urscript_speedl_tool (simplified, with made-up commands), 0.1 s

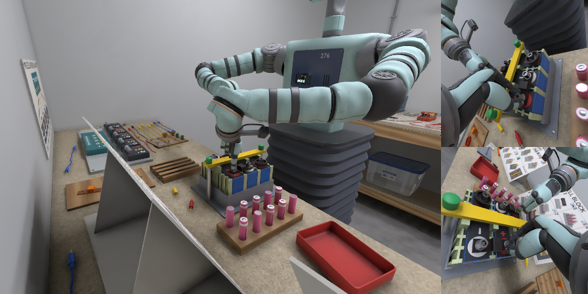R 25 255 670, 0 100 2, -9 2 -100, 1, tips 12 30 104, 14 50 105, 6 36 59. L 42 254 553, 1 100 -1, -9 -1 -100, 1, tips 12 -30 104, 14 -50 105, 6 -37 59. Base. Camera 378, 1 34 94, 100 -2 0

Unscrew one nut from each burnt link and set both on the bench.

right: speedl(in_tool([-0.006, -0.001, 0.005, -0.02, -0.01, -1.95]), a=5)
right: rq_move(253)
right: set_thumb([0.000, 0.000, 0.000])
right: set_index([0.000, 0.000, 0.000])
right: set_middle([0.000, 0.000, 0.000])
left: speedl(in_tool([0.000, 0.000, 0.000, 0.02, -0.04, -2.06]), a=5)
left: rq_move(254)
left: set_thumb([0.000, 0.000, 0.000])
left: set_index([0.000, 0.000, 0.000])
left: set_middle([0.000, 0.000, 0.000])
set_base([0.000, 0.000, 0.00])
